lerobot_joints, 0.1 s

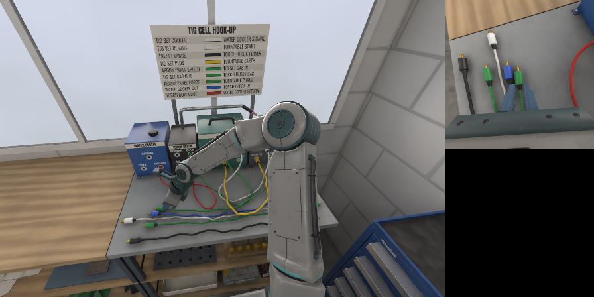R joints 22 40 56 118 -26 18 -30, 495 269 41, 13 49 -86, 96 -26 0, 15. Torso joints 477. Base. Head -11 37. Camera 9 133 653, 79 -15 -60, -18 -98 0
{"j1.pos": 21.8, "j2.pos": 40.2, "j3.pos": 55.6, "j4.pos": 118.2, "j5.pos": -26.1, "j6.pos": 18.5, "j7.pos": -30.3, "grip.pos": 14, "t1.pos": 477.1, "forward.pos": 0.0, "left.pos": 0.0, "turn_left.pos": 0.0, "pan.pos": -10.6, "tilt.pos": 36.7}

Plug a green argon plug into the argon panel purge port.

{"j1.pos": 22.3, "j2.pos": 40.7, "j3.pos": 55.5, "j4.pos": 118.7, "j5.pos": -26.5, "j6.pos": 18.1, "j7.pos": -31.1, "grip.pos": 14, "t1.pos": 477.1, "forward.pos": 0.2, "left.pos": 0.0, "turn_left.pos": 0.0, "pan.pos": -10.6, "tilt.pos": 36.7}
